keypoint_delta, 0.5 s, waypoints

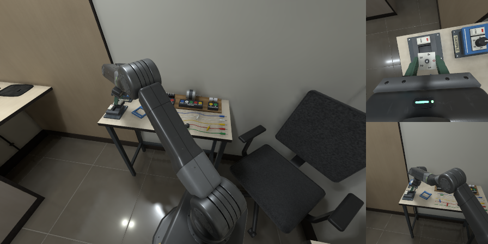R -399 548 732, -44 89 11, 23 0 97, 44. Camera 650, 0 71 70, 100 0 0

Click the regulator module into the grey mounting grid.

R468527506504500500492500483
